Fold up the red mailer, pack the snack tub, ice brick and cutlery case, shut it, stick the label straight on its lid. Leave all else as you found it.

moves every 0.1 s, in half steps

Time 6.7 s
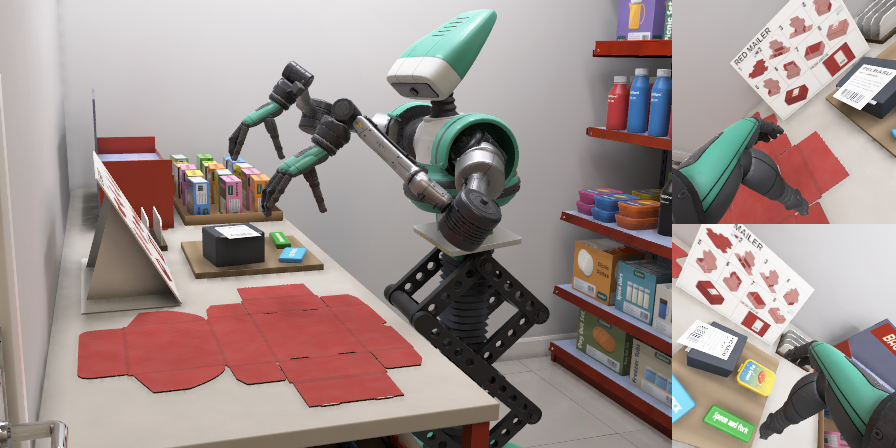C513 R454567734501600500403501477096t515488623i521606624m504606625r487607622l472604602e490550819 L481582645500600500597500523096t515512623i521394624m504394625r488393622l472396602e567581616

hold
R502492501e498508495 L502492501
R502476501e495514485 L502476501e500484504
R504458502499500502500e498508478 L502458501499500502500e499470508
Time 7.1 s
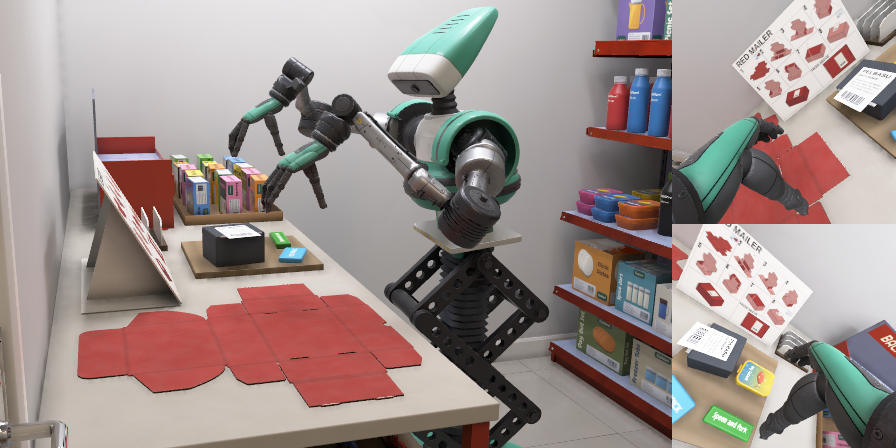C513 R454564734500600500403501477096t515488623i521606624m504606625r487607622l472604602e489551818 L481578645500600500597500523096t515512623i521394624m504394625r488393622l472396602e566580617

R504448502e500500474 L502448501e498462510
R502448501e501496470 L502446501e495460511
R498454499e503496471 L500454500e496462509
R496468500501500498500e506500474 L498468499e501468509
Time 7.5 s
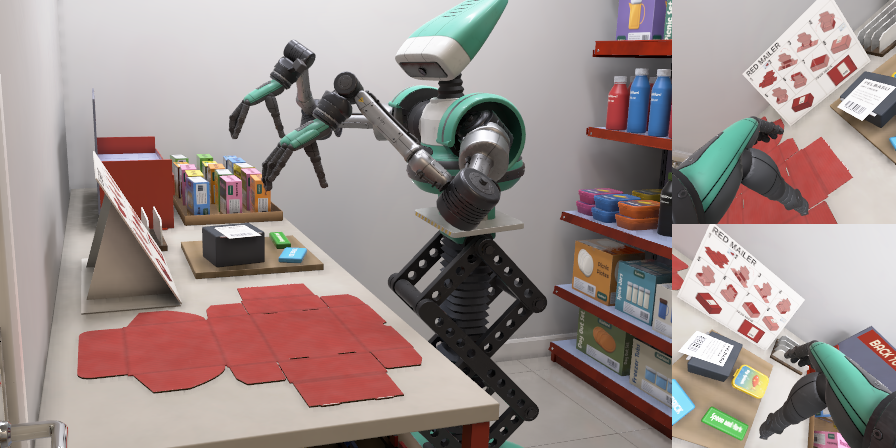C513 R454553734500600500403500477096t515488623i521606624m504606625r487607622l472604602e490550812 L482568645499600500597501523096t515512623i521394624m504394625r488393622l472396602e566572619

Re505512478 L498486499501500498500e505480509
R498500499 L498498499
hold
hold
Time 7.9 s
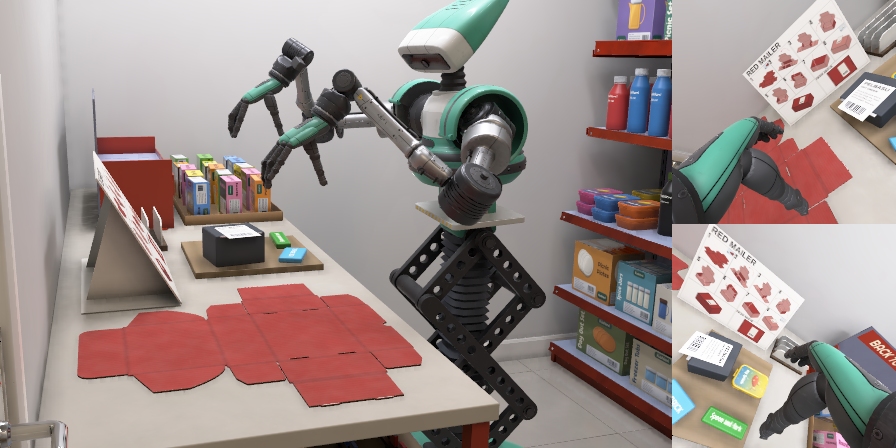C513 R454553734501600500403501477096t515488623i521606624m504606625r487607622l472604602e491552809 L481568645500600500597500523096t515512623i521394624m504394625r488393622l472396602e566569620

R500496500
hold
B500502500
B500507501
